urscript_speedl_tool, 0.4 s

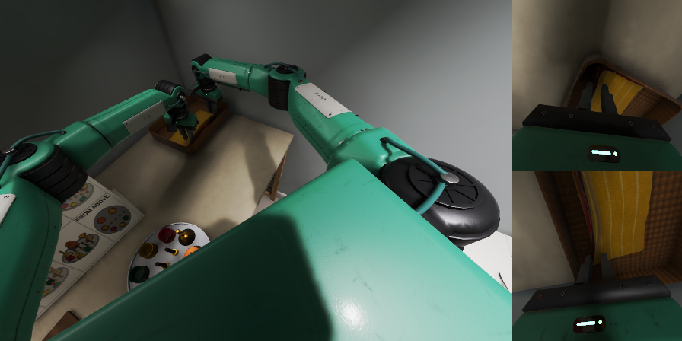R -209 544 691, -5 100 2, -90 -6 44, 17. L -288 542 516, -6 100 3, -99 -6 16, 17. Base. Head -32 57. Camera 1361, 0 84 54, 100 0 0

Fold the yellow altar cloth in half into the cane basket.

speedl(in_tool([0.003, 0.003, -0.105, 0.02, -0.01, 0.00]), a=5) # right
rq_move(216) # right
speedl(in_tool([0.002, 0.003, -0.103, 0.03, -0.01, 0.00]), a=5) # left
rq_move(216) # left
set_base([0.000, 0.000, 0.000])
set_head([0.00, 0.00])
